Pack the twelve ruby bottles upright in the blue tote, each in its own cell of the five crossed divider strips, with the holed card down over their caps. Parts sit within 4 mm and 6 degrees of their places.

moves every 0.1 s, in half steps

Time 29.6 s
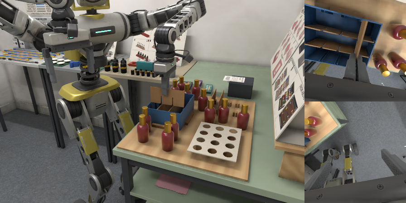C525 R440556415500600500428500431110e369489417 L510589455500600500459500409002e545516516

L500542500
L500554500e498518486
L500560500e498522486
L500556500
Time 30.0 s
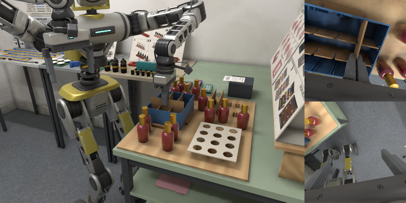C525 R440556415500600500428500431110e369489417 L510601455500600500459500409002e545520514

L500542500
L500526500
L500514500
L500506500500500500518
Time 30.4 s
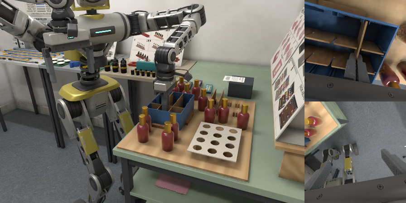C525 R440556415500600500428500431110e369489417 L510606455500600500459499409007e545524513

L500500500
L500498500
hold
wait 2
L500476500
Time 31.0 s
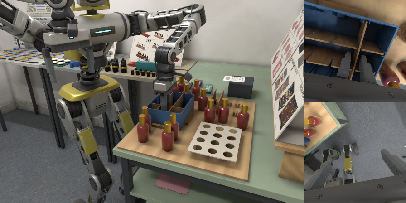C525 R440556415500600500428500431110e369489417 L510606455500600500459500409020e545524513

L504450500500496500500
L524430509500482500500
L548426518500466500500
L571446525500448500500
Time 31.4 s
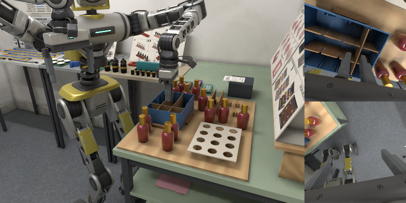C525 R440556415500600500428500431110e369489417 L514595457500600499467499406020e547517520

L586476531502436499500
L593494535502430499500e514492560
L593498535500430500500
L594500532500430500500
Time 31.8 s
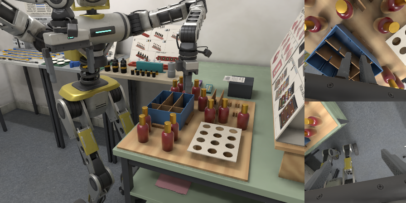C525 R440556415500600500428500431110e369489417 L535589464500600499520499402020e550516533

L594502534502432499500
L594502534502432499500
L592500533500430500500
L592506533500430500500
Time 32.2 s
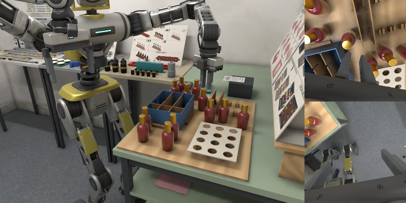C525 R440556415500600500428500431110e369489417 L555589471500600500567500425020e552518542

L589514532500434500500e502506519
L571534527502448499500
L549548517501464497500
L524542509499482498500
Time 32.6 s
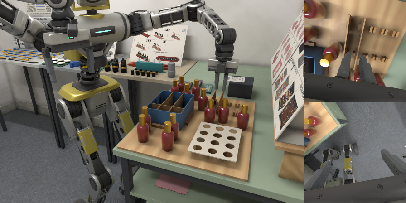C525 R440556415500600500428500431110e369489417 L570596477500600500590501457020e552521544

L508520503
L500506500
hold
hold
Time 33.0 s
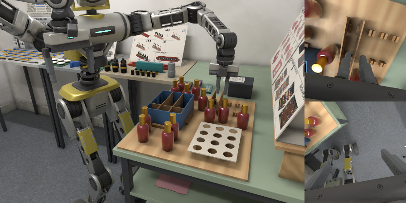C525 R440556415500600500428500431110e369489417 L571599477500600500591500459020e553522544

hold
L500514500
L500530500
L500538500
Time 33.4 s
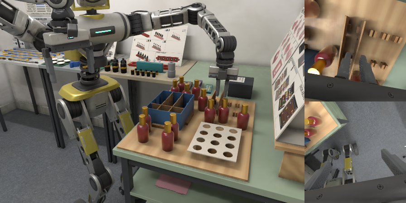C525 R440556415500600500428500431110e369489417 L571602477500600500591500459020e553524543

L500536500
L500524500
L501512502500500500480
L500504500
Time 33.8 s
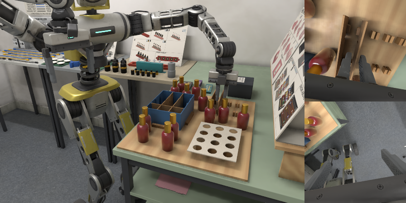C525 R440556415500600500428500431110e369489417 L571607478500600500591500459004e553526542

L500502500
hold
L500502500
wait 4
L500480500
L500452500
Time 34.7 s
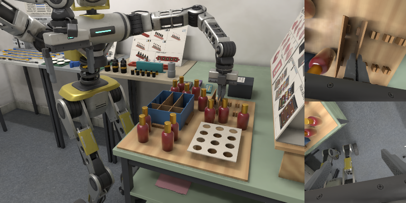C525 R440556415500600500428500431110e369489417 L571606478500600500591500459002e553526543

L500416500
L497394499500502500500
L480386496500516500500e490448511
L461396491500532500500e490454507
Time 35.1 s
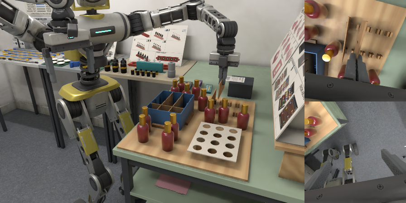C525 R440556415500600500428500431110e369489417 L570585477500600499589499455002e552517546

L437430487503550501500e492468501
L421466485503562501500
L415488481500568500500
L413496482500570500500
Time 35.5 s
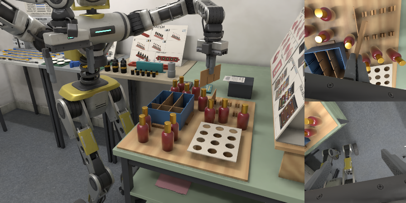C525 R440556415500600500428500431110e369489417 L557575475501600500567500426002e550512546

L413500482501570502500
L416502483501568502500
L416502483501568502500e496490471
L413500482499568503500e493488466
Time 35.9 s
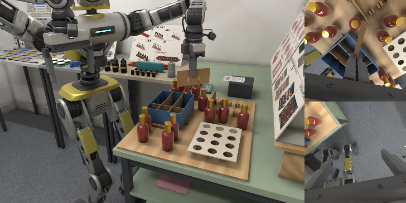C525 R440556415500600500428500431110e369489417 L536575470500600500515500401002e550511540

L413502482498568501500e493492459
L417510482500566500500e494498457
L433526487500556500500e496508456
L449538490501540502500e497512464
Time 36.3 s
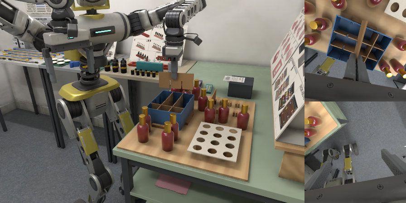C525 R440556415500600500428500431110e369489417 L519578467501600500468500405002e549511531

L473530494501522502500
L490516498
L500506500
hold
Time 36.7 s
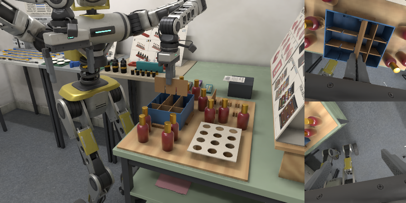C525 R440556415500600500428500431110e369489417 L515582466500600501459500409002e548512528

hold
hold
L500520500
L502538499497500499500
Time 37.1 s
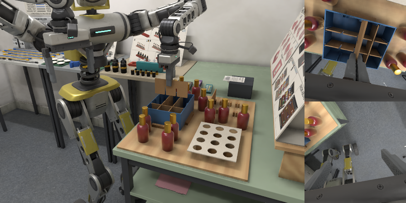C525 R440556415500600500428500431110e369489417 L515585466500600500459500409002e549513528

L502540499
L500536500
L500544500
L500556500
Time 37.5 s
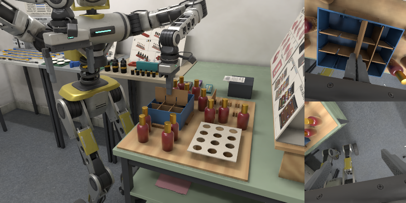C525 R440556415500600500428500431110e369489417 L515594466500600500459500409002e549517527

L500558500
L500554500
L500542500
L500528500
